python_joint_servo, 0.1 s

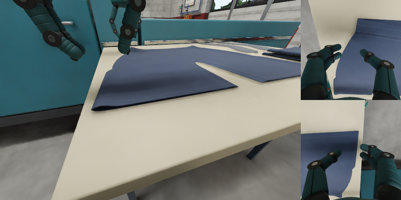R joints 125 11 -70 98 95 -94 -16, 300 163 886, 1 0 -100, -64 77 -1, 46, tips 0 -32 145, 12 30 147, -12 30 147. L joints 106 67 -66 67 -88 96 -26, 628 334 881, -1 0 -100, 64 -77 0, 46, tips 0 32 145, 12 -31 146, -12 -31 146. Torso joints 367. Base. Head 23 34. Camera 174 34 906, 76 32 -56, 39 -92 0
right.servo_j([2.190, 0.198, -1.219, 1.712, 1.655, -1.644, -0.272])
right.gripper.move(0.046)
right.move_thumb(0.000, -0.032, 0.145)
right.move_index(0.012, 0.030, 0.147)
right.move_middle(-0.012, 0.030, 0.147)
left.servo_j([1.856, 1.168, -1.155, 1.174, -1.544, 1.670, -0.448])
left.gripper.move(0.046)
left.move_thumb(0.000, 0.032, 0.145)
left.move_index(0.012, -0.031, 0.146)
left.move_middle(-0.012, -0.031, 0.146)
torso.move(0.367)
base.move(0.000, 0.000, 0.000)
head.move(0.398, 0.600)

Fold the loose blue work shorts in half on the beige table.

right.servo_j([2.175, 0.197, -1.227, 1.718, 1.640, -1.630, -0.271])
right.move_index(0.012, 0.031, 0.147)
right.move_middle(-0.012, 0.031, 0.147)
left.servo_j([1.848, 1.154, -1.158, 1.164, -1.550, 1.659, -0.447])
